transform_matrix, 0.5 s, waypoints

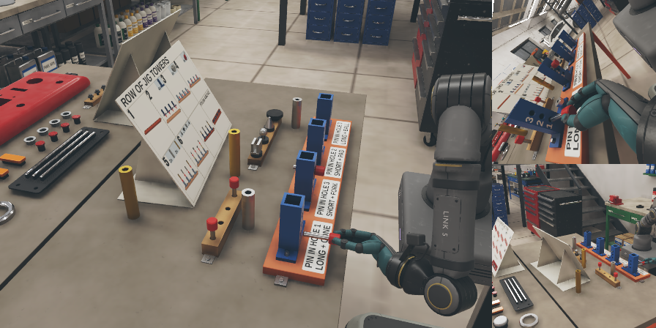R 310 266 942, 100 -2 0, -2 -94 -34, 15, tips 14 25 104, 18 52 105, 4 53 105. Base. Camera 307 921 1521, 23 -81 -54, -96 -27 0
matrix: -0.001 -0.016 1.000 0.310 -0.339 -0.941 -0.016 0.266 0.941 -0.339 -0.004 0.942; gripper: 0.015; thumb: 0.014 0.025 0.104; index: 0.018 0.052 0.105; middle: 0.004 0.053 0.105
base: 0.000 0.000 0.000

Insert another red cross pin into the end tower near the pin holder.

matrix: -0.004 -0.017 1.000 0.360 -0.339 -0.941 -0.018 0.267 0.941 -0.339 -0.003 0.942; gripper: 0.001; thumb: 0.015 0.037 0.100; index: 0.017 0.043 0.102; middle: 0.004 0.048 0.103
